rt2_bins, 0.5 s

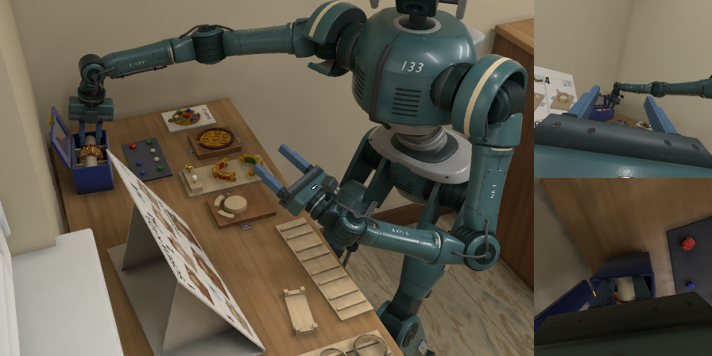R 532 -634 61, 18 -8 -98, -85 50 -19, 29. L 420 -56 233, 13 -90 41, -99 -15 -1, 78. Base. Camera 1187 724 1007, -56 -58 -60, -72 70 -1

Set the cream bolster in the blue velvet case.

0 128 128 124 128 128 126 154 128 128 128 128 128 128 74 128 128 128
